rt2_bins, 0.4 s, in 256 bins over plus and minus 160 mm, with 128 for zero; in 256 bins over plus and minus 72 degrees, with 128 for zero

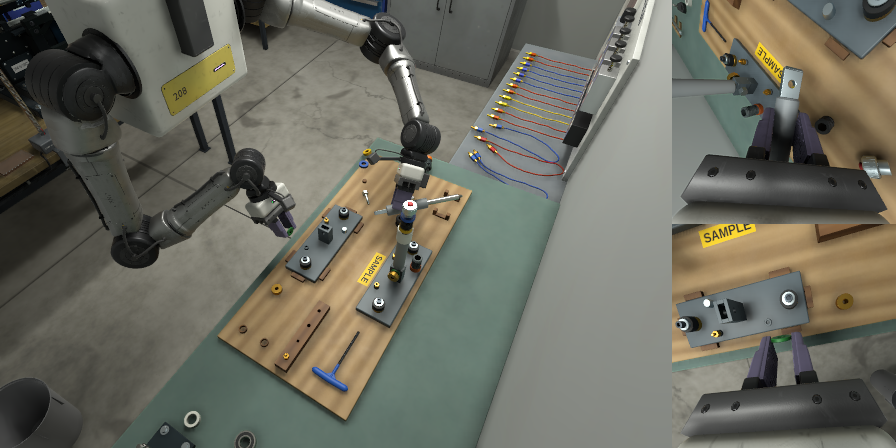R 326 -78 114, 46 -3 -89, -6 -100 0, 21. L 535 130 115, 7 -65 -75, -37 69 -63, 25. Base. Camera 754 -534 865, -33 54 -77, 86 51 -1

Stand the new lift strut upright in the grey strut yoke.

0 128 128 128 128 128 128 228 89 94 144 132 81 85 218 128 128 128
